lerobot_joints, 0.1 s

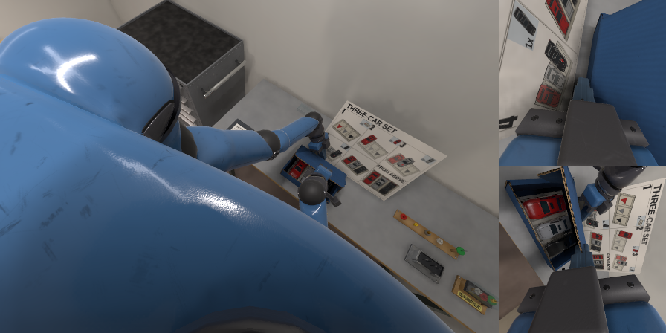R joints -43 -9 122 -30 -78 -50, 444 -20 217, 71 0 -71, 71 0 71, 2. L joints -9 36 36 37 -69 -93, 607 0 62, 0 -57 -82, -100 -1 0, 0. Torso joints 787. Base. Camera 74 36 887, 29 24 -93, 63 -77 0
{"right_j1.pos": -43.4, "right_j2.pos": -9.5, "right_j3.pos": 122.0, "right_j4.pos": -29.7, "right_j5.pos": -78.1, "right_j6.pos": -49.7, "right_grip.pos": 2, "left_j1.pos": -9.5, "left_j2.pos": 36.1, "left_j3.pos": 35.6, "left_j4.pos": 37.1, "left_j5.pos": -69.4, "left_j6.pos": -93.0, "left_grip.pos": 0, "t1.pos": 786.5, "forward.pos": 0.0, "left.pos": 0.0, "turn_left.pos": 0.0}

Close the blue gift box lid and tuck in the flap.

{"right_j1.pos": -45.2, "right_j2.pos": -11.6, "right_j3.pos": 121.2, "right_j4.pos": -34.4, "right_j5.pos": -73.1, "right_j6.pos": -45.8, "right_grip.pos": 0, "left_j1.pos": -9.5, "left_j2.pos": 36.1, "left_j3.pos": 35.6, "left_j4.pos": 37.0, "left_j5.pos": -69.5, "left_j6.pos": -92.9, "left_grip.pos": 0, "t1.pos": 786.4, "forward.pos": -0.1, "left.pos": 0.0, "turn_left.pos": 0.0}
